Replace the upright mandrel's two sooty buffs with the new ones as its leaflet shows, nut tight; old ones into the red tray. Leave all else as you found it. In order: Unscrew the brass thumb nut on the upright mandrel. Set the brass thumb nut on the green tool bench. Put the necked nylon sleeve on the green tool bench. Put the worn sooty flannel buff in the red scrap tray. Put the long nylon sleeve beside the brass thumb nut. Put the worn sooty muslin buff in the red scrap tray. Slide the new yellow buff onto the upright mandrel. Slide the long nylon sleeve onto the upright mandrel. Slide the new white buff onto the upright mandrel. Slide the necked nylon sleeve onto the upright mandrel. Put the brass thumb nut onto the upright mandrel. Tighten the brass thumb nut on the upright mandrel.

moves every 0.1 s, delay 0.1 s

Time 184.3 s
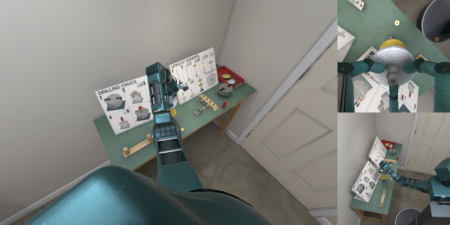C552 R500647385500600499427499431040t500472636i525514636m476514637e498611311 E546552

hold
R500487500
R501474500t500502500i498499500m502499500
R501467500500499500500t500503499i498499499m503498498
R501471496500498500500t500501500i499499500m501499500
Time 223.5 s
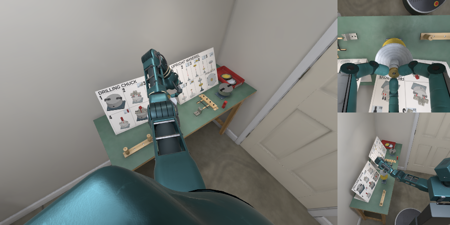C552 R501640385500600500402500478023t500480636i517510636m482510636e495598318 E546552

R501500499500446500500
R501500499501446500500t500501501i500500501m500500501
R501500499501446500500t500505501i496498501m504498500
R501500500500446500500
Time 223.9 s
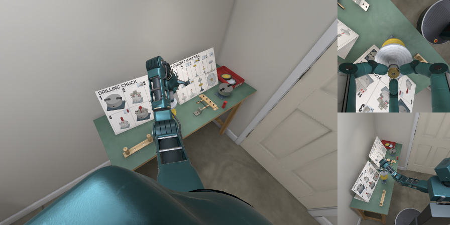C552 R501640385500600500445500416024t500480636i517510637m481511637e499611311 E546552

R501499501500459500500t500505500i495497500m505497500
R500500500500480500500t500499500i499499500m501500500
R500501499500508501500t500502498i494497496m506497496
R500501499500535501500i496497496m505497496
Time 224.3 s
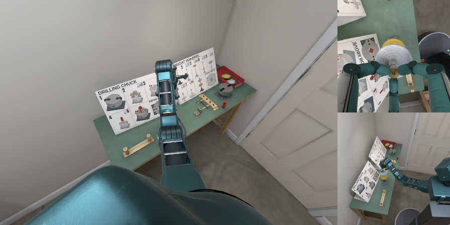C552 R501640385500600500474500403019t500482636i514508637m484509637e502613310 E546552

R500501500500550500500t500504498i495497497m505497497
R500501500500554499500i496498498
R500501500500555499500
R500501501500555500500
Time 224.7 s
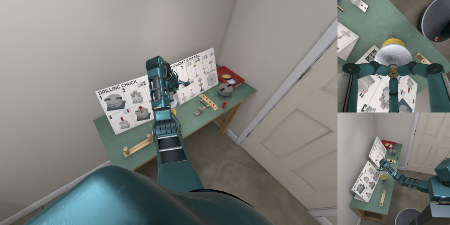C552 R501640385500600501415500447018t500483636i514508636m484509636e497605314 E546552

R500501501500550500500
R500501501500544500500
R501501501499535500500t500502499i497498498m503498498
R501501501499520500500t500501500i499500500m501499500
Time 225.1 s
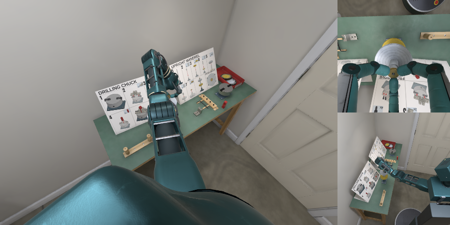C552 R501640385500600500400500507018t500483636i514508636m484509636e495589322 E546552

R501501501500502500500t500499500i501500500m499500500
R501501501500482500500t500498500i501501500m498501500
R501501501500467500500t500497500i502501500
R500501500500455500500t500497500i502501500m497502500
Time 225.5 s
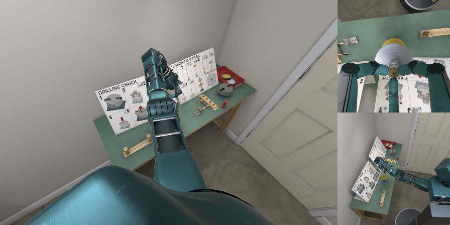C552 R501640385500600500400500490022t500481636i516509637m483510636e495594319 E546552

R500500500500448500500t500496500i503502500m497502500
R501500499500446500500m498501500
R501500500501446500500t500503500i498499500m502499500
R501500500501446501500t500506500i496497500m504498500
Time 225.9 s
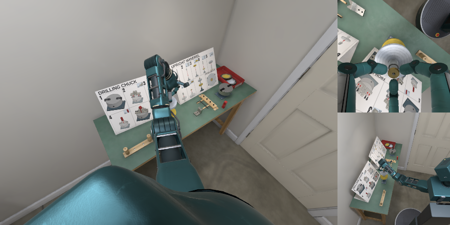C552 R501640385500600500434500424027t500478636i518510637m481511636e498609312 E546552

R501500500500448500500m504498500
R501500500500465500500t500504500i496498500m504498500
R500500500500487500500t500502498i495497497m504498497
R500501499500517501500
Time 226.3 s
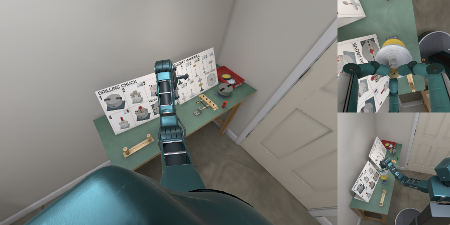C552 R501640385500600500479500402019t500483637i515508637m484510637e502613310 E546552

R500501499500540501500m504498497
R500501500500552500500i497498498
R500501500500555499500
R500501501500555499500
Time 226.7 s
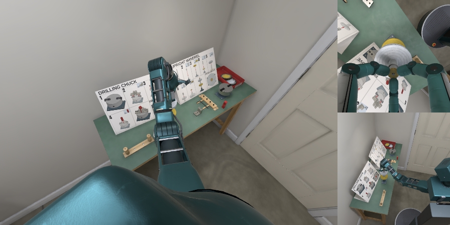C552 R501640385500600500424500435018t500483635i514508636m484509636e498608313 E546552

R500501501500554499500
R500501501500549500500
R500501502500543500500
R501501501499530500500t500501500i498499499m502499499
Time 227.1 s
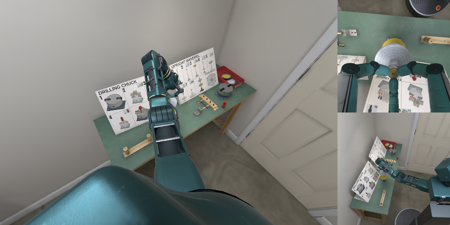C552 R501640385500600501400500500018t500483635i514508636m484509636e495592321 E546552

R501500501499515500500t500500501i499500500m500500501
R501501501499496500500t500499500i501500500m499501500
R501501501500477500500t500498500i501501500m498501500
R501501500500463500500t500497500i502501500m497502500
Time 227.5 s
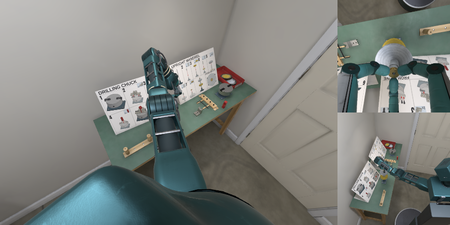C552 R501640385501600500400501500021t500482635i515509636m483510636e495591320 E546552

R501501500500453500500t500496500i502501500m497502500
R501500500500447500500i503502500m499501500
R501500499500445500500i502501500
R501500499500446500500t500505501i496498500m503498501
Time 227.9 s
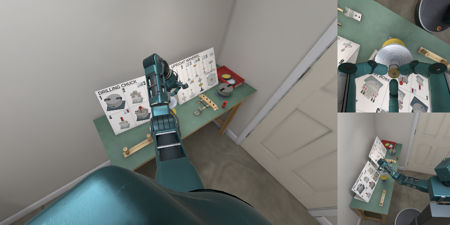C552 R501640385500600500425500434027t500478635i518510636m481511636e497608313 E546552

R500500500500446501500t500505501i496498500
R500500500501452501500i496498500m504498500
R501500500501471500500t500499500i497498500m505497500
Rt500502498i495497497m505497497
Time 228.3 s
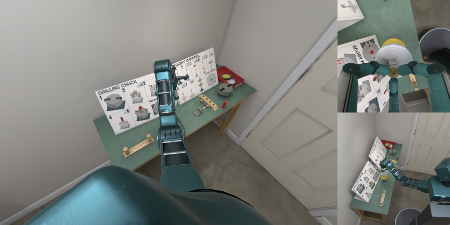C552 R501640385500600501479501402019t500482636i515508637m484509637e502614309 E546552

Ri496498497m504498497
hold
hold
R500501500500522501500
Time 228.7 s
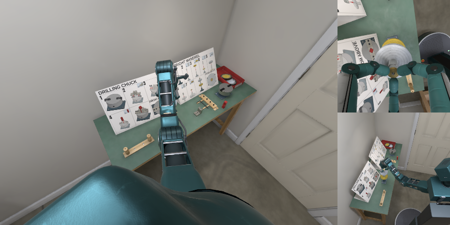C552 R501640385500600501480501402018t500482635i514508636m484509636e503614310 E546552

R500501500499544501500
R500501500499554500500
R500501501500555499500
R500502501500555499500
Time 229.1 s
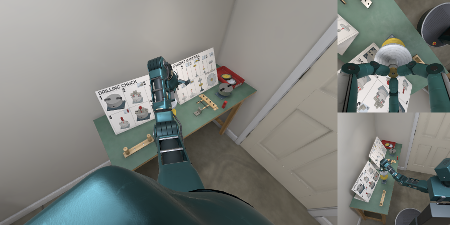C552 R501640385500600500422500437018t500482635i514508636m484509636e498607313 E546552

R500502501500553499500
R501502501500548500500
R501502501500542500500
R501501501499529500500t500501500i498499499m502499499
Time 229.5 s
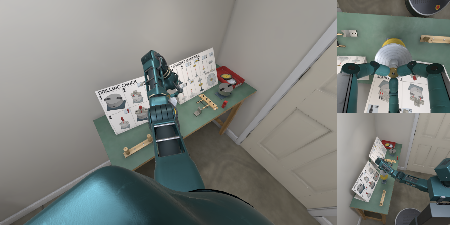C552 R501640385500600501400500502018t500482635i514508635m484509636e495591321 E546552

Rt500499500i500500501m500500501
R501501501500493501500i501500500m499501500
R501502501500475501500t500498500i502501500m498501500
R501502500500462500500t500497500i502501500m497502500
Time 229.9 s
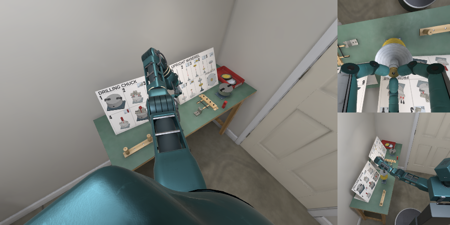C552 R501640385500600500400500498021t500481635i515509636m483510636e495592320 E546552

R501501500500453500500t500496500i503502500m497502500
R500500500500447500500t500498500
R500500500500445500500t500499500i503502500
R501500500501445500500t500505502i497498501m504498501
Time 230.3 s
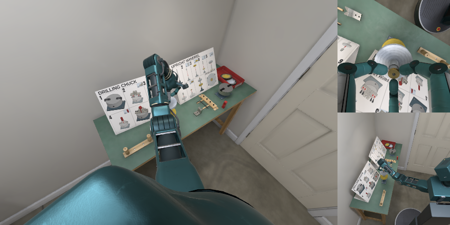C552 R501640385500600499426500433027t500478635i518511636m481511636e497608313 E546552

R501500500501445501500t500505502
R501499500501454501500t500505500
R501499500500474500500t500500499m501500499
R500501499500499500500t500507494i490494492m511493491
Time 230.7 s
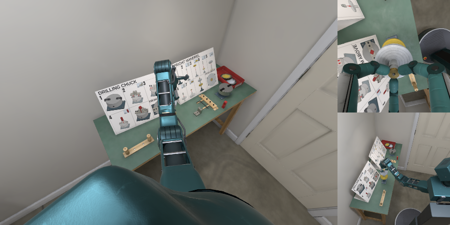C552 R501640385500600501477501403020t500483637i515509637m483510637e502613310 E546552

R500501499500527500500t500516487i479488480m523487479
R500501499500546500500t500521483i474485472m528484471
R500500500500554500500
R500500500500555500500t500521483i473485472m529483471
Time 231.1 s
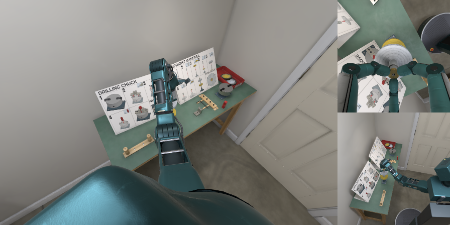C552 R501640385500600500440500420018t500483635i514508635m484509636e500612311 E546552

R500501500500556500500t500522483i473484471m529483470
R500501501500553500500t500522482i472484470m529483469
R500501501499546500500
R500501501499538500500t500518486i476486477m525485476
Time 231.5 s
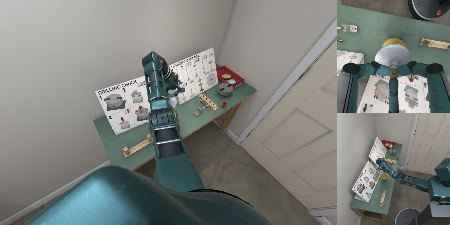C552 R501640385500600501400500492018t500484635i514508636m484509636e495595320 E546552

R501501501499524500500t500507496i489494493m511493493
R501501501500508500500t500499500i499500500m500500501
R501501501500488500500i501500500m499500500
R501502501500472500500t500498500i502501500m498501500
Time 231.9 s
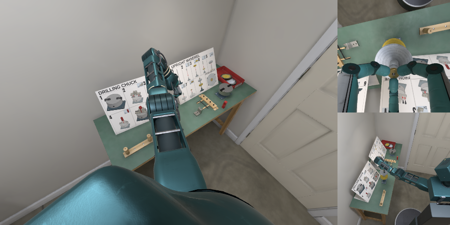C552 R501640385501600501401501511018t500483635i514508636m484509637e495586322 E546552

R501502500499460500500t500497500i502501499m498501499
R500501500499452500500t500495500i504503500m496502500
R500500500500447500500t500496501i505503500
R501500499501445501500i503502500m498501500
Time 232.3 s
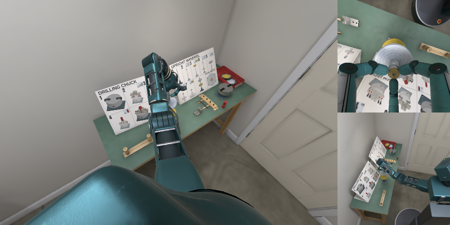C552 R501641385500600500416500445028t500478636i519511636m480511636e496605314 E546552

R501500499501445501500t500505501i496498500m504497500
R501500500500446500500i496498500
R501500501500458500500t500505500i496498500
R501500500501478500500t500499500i496498500
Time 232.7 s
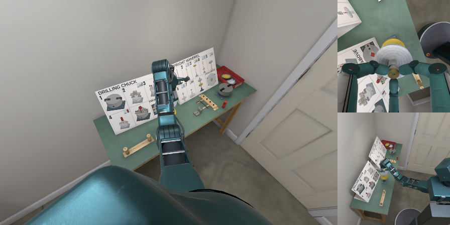C552 R501640385500600500474500403021t500482637i516509636m483510637e502613310 E546552

R501501499500505500500t500499499i498499500
R500501499500532500500t500509493i488493491m514492490
R500500500500548500500t500519486i478487479m525486477
R500501500500554500500t500524480i473484469m530483467
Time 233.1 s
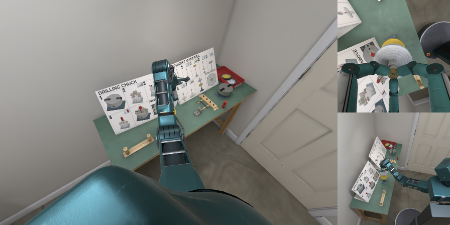C552 R501641385500600500444500417018t500483635i514508635m484509636e500611311 E546552

R500500501500555500500t500524481
R500500501500555500500
R501501501500551500500t500523481
R501501501500544500500
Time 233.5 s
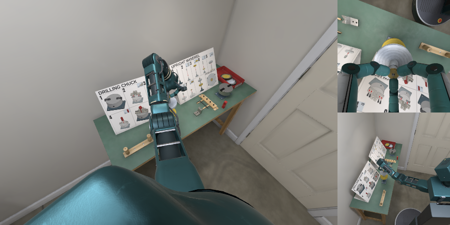C552 R501641385500600501402500480018t500483635i514508635m484509636e495598318 E546552

R501501501499536500500t500517487i479488480m523487479
R501501501499521500500t500505497i493496495m508495495
R502501501500504500500t500499500i500500501m500500501
R502501501500485501500t500498500i501501500m499501500
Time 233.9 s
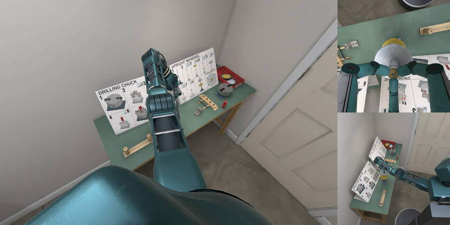C552 R501641385501600501401501512018t500483635i514508636m485509637e495587322 E546552

R501501500499470501500t500497500i501501500m498501500
R501502500499458501500t500497500i502501499m498501499
R501501500500450500500t500497500i503502500m496502500
R501500500500446500500i503502500
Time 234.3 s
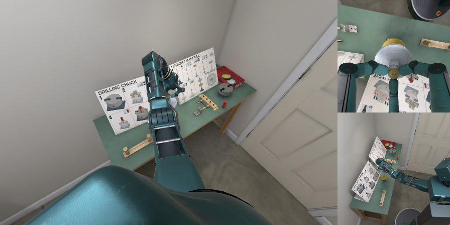C552 R501641385500600500409500459025t500479635i517510636m482511636e496603315 E546552

R500500499500445500500t500501501i500500501m501500500
R500500499501446500500t500505501i497498501m504497500
R501500500501447501500
R501500500500461500500t500504500i496497500m504497500
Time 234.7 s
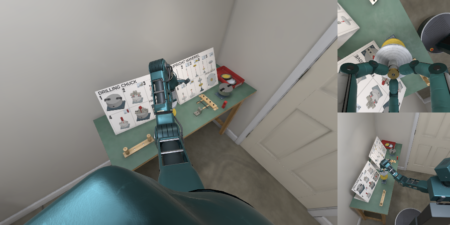C552 R501641385500600500456501410022t500481636i517510637m483510637e500612311 E546552

R501500500500482500500t500501499i498499498m503499498
R500501499500511500500t500510492i485491488m516491487
R500501499500537501500t500517486i477487478m524486477
R500500500500551501500t500517487i478488480m524486478
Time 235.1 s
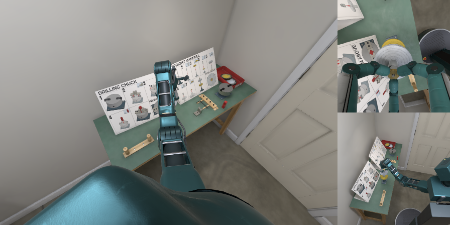C552 R501641385500600500457500410017t500483635i514508635m485509635e501613310 E546552

R500500500500555500500t500519486i476486477m526485476
R500500501500555499500t500520484i474485473m528484472
R500500501500555499500t500522482i472484470m529483469
R500500501500550499500
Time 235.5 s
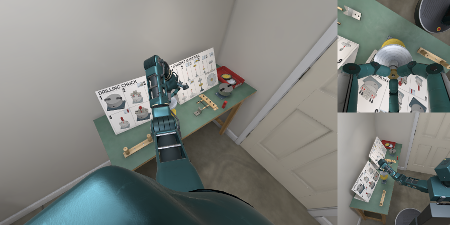C552 R501641385500600500406500466017t500484635i514508635m485509635e496602316 E546552

R500500502500544500500i472484471m529483470
R501499502500534500500t500514490i482490484m520488484
R501499501500518500500t500502499i497498498m504497498
R501499502500500500500t500499500i501501500m500500501
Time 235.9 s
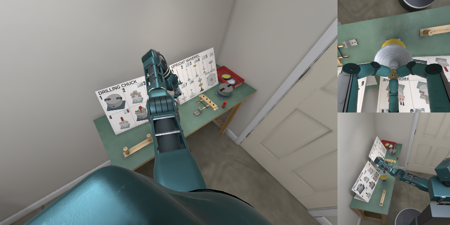C552 R501641385501600500401501513016t500484635i513508635m485509635e495586322 E546552

R501500501500481500500t500498500i502501500m499500500
R501500501500468500500t500498500i501501500m499501500
R501501500499457500500t500497499i501501499m498501499
R501501500499449500500t500496500i502501500m497502500
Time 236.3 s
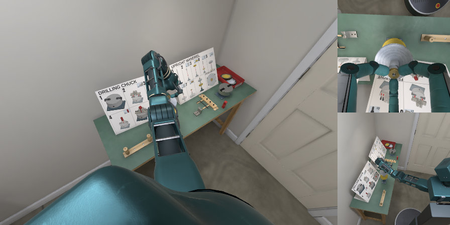C552 R501641385500600500404500473022t500481635i516510636m483510636e495599317 E546552

R501501499500446500500t500498500i502501499m498501500
R501500499501445500500t500502502i499500501m501499501
R501500499500445500500t500505502i497498501m503498501
R500500500500448500500m504498501
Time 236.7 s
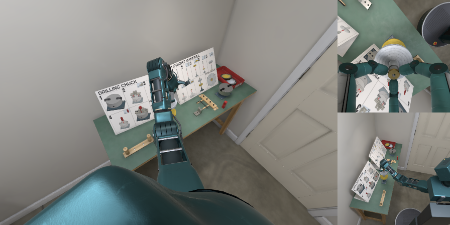C552 R501641385500600500451500413023t500481636i517510636m483510636e500612310 E546552

R501500500501466501500t500499500i496498500m504498500
R501500499500486501500t500507494i490494492m511494491
R500500500500497500500t500517486i479488480m522487479
R500500500t500525479i472484468m529483466
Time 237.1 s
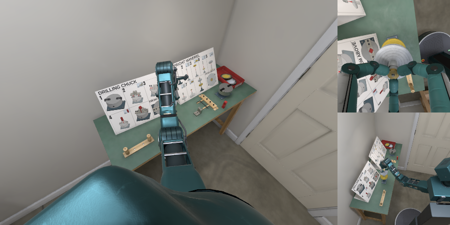C552 R501641385500600500480500402017t500483635i514508635m485509635e503614309 E546552

Rt500523482i473484470m528484470
Rt500522483i473484471m528484471
hold
Rt500519486i475486476m525485476
Rt500516489i479488481m522487481
R501498499t500515490i480488483m521488483
hold
Rt500516489i479488481m522487481
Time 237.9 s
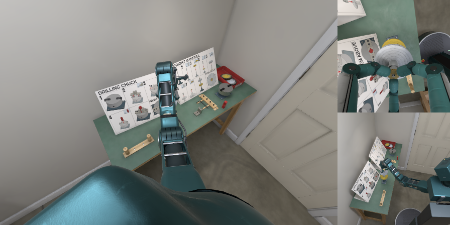C552 R501641385500600501480501402016t500484635i513508635m485509635e503614309 E546552

hold
Rt500515489i480488481m521488481
R500498499500510500500t500518486i477487477m524486477
R500498499500530500500t500520485i475485474m526485474
R500498499500546500500
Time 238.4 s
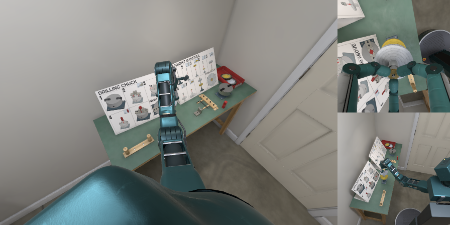C552 R501641385500600500462500408016t500484635i513508635m485508635e501613309 E546552

R500498499500553500500t500518487i477487478m524486478
R500498499500554500500t500519485i475486474m526485474
R500498500500554500500
R501498500500551500500i475486475
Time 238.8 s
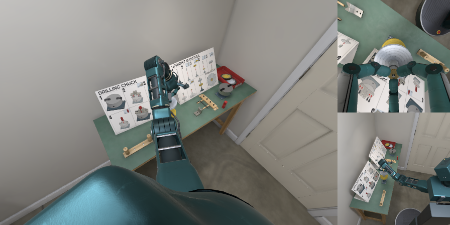C552 R501641384500600500408500460016t500484635i513508635m485508635e496603315 E546552

R501498500500546500500
R501498500500539500500t500515489i480488482m521488482
R501498500500523500500t500505497i492495495m508495495
R501498500500506500500t500499500i499500500m501500500
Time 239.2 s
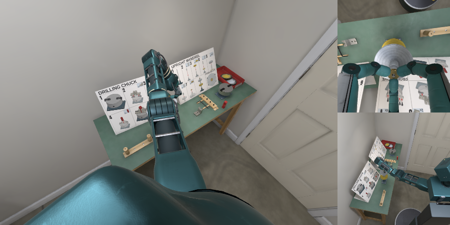C552 R501641384501600500401501512016t500484635i514508635m485509635e495587321 E546552

R501498500500486500500t500499500i501500500m499500500
R501499500500470500500t500498499i501500499m499500499
R501501499500458501500t500498499i501500498m498501499
R501502500500451501500t500496500i504502500m496502500
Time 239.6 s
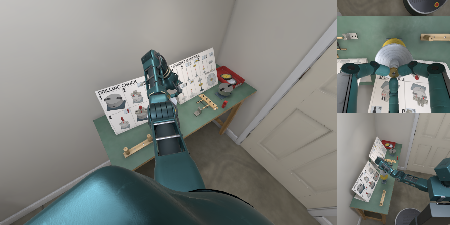C552 R501640385500600500403500477020t500481635i515509635m484509635e495598318 E546552

R501502500500447500500t500496501i505503501
R500501499500446500500t500499502i501501501m499501501
R500500499501446500500t500505502i497498501m503498501
R500500499501446500500
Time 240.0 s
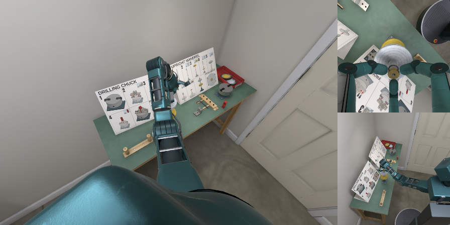C552 R501641385500600500446500416025t500480636i518510636m481511636e500611311 E546552

R501500500501460500500t500505500i496498500m504498500
R501500500500480500500t500500499i498499500m501500500
R500501499500508500500t500510492i487493490m514492490
R499501499500534500500t500519485i477487478m525486477
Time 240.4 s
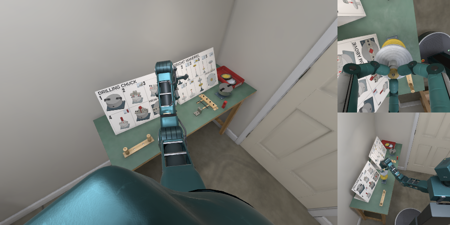C552 R501641385500600500474501404018t500483636i514508635m483510636e502614309 E546552

R499501499500549501500t500524480i473484469m530483467
R499500500500554500500
R499500500500555500500
R500500501500555500500t500523480i473484470
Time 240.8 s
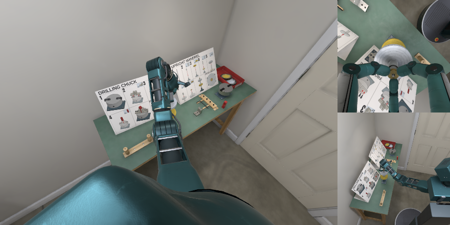C552 R501641385500600501416500445018t500483636i514508635m483510636e497606314 E546552

R500500501500552500500t500523481i473484471m530483468
R500500501499546499500
R501500501499537500500t500522482i474485473m529483470
R501500501500521500500t500521483i475486474m528484471
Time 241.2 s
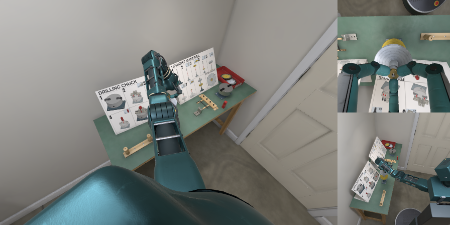C552 R501641385500600500400500507018t500483636i514508636m484510636e495589321 E546552

Ri475486475m527484472
Rt500520484i476486476m527484473
Rm526485473
Rt500513490i483490486m519489484
Rt500503498i495497497m505497497
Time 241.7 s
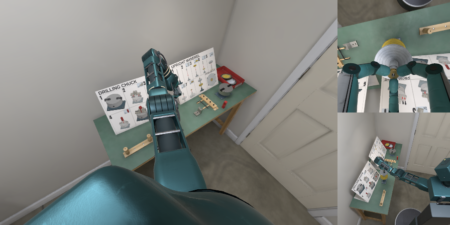C552 R501641385500600500401500513018t500483636i514508636m484509636e495587322 E546552

R501500501500496500500t500499500i501500500m499500500
R501501501500482500500t500498500
R501501501500468500500t500497500i502501500m498501500
R501501500500457500500t500497500i502501500m497501500
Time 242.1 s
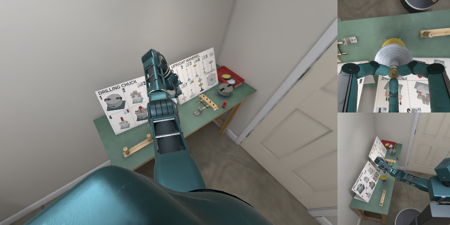C552 R501641385500600500401500489021t500481636i515509636m483510637e495595319 E546552

R501501500500449500500t500495500i505503500m496502500
R501501499500446500500i505503500m498501500
R501500499500446500500t500503501i499499501m502499500
R501500499501446500500t500506501m505497500
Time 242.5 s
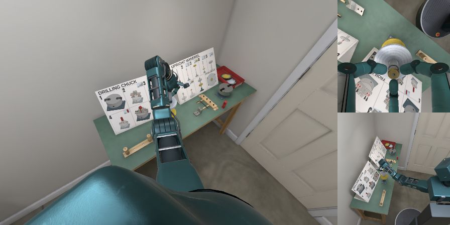C552 R501641385500600500434500425029t500478636i519511636m480511637e498610312 E546552

R501500500501448500500t500506500i496498500
R501500500501465500500t500500499i495497500m505497500
R500500500500485500500t500503497i495497496m505497496
Rt500513490i483490485m518490484
